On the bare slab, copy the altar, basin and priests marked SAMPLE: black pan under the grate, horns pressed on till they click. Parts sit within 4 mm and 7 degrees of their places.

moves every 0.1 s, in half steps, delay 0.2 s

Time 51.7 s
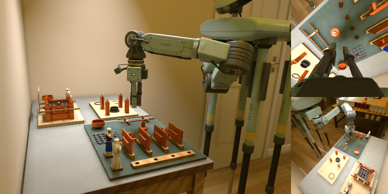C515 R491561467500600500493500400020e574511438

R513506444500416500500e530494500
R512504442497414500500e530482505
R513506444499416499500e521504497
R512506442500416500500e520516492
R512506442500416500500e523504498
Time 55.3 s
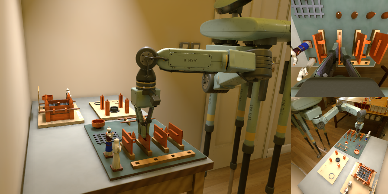C515 R500573427500600500591500541004e590516435

R500454500
R498450504500504500500
R486452526500524500500
R474460551500548500500
R462474571499568499500
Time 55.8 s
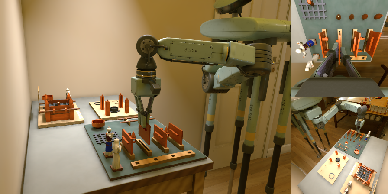C515 R500563428500600500593500538004e590512436

R456482585500580500500
R453486590500586500500
R456488587501586499500
R454488589501586499500
R453488590501586501500
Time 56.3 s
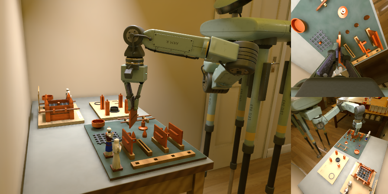C515 R489557449500600499595500470004e579511437

R453488590501586501500e426516511
R453488590500586500500
R454488589500586500500
R453486590501586501500
R453486590501586501500
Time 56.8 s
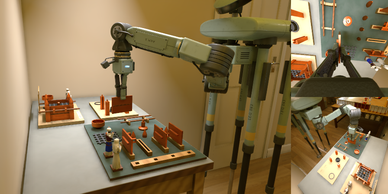C515 R476554473500600500544500410004e559514440

R453488590500588500500
R454488589500586500500
R454486589501584501500
R454486589501586501500
R453490590501586501500
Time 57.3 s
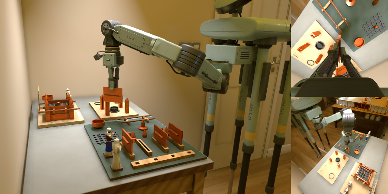C515 R463550497501600500465500406004e538515450

R457498583501580501500e444496560
R463506572500570503500e461486552
R476518547500546503500
R488528522500522500500
R496522504500508500500
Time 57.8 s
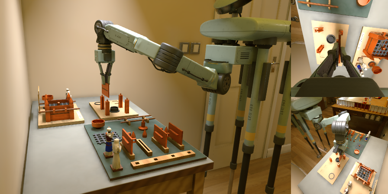C515 R451549519500600500411500454004e521515466

hold
hold
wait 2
R500502500
R500506500
R500514500
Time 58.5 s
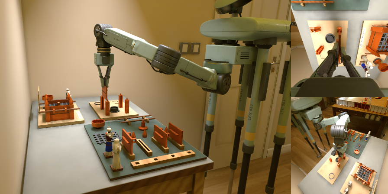C515 R451553521500600500409500459004e519516468

R500520500
R500532500
R500540500
R500544500
R500542500
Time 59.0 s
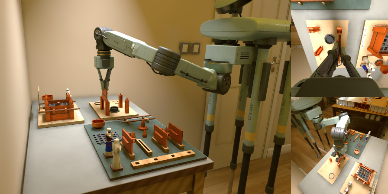C515 R451557521500600500409500459004e519519467

R500540500
R500538500
R500528500
R500516500
hold
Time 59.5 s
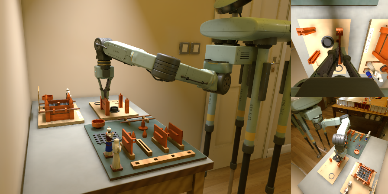C515 R451569521500600500409500459004e519524464

hold
hold
R500502500500500500510
hold
hold
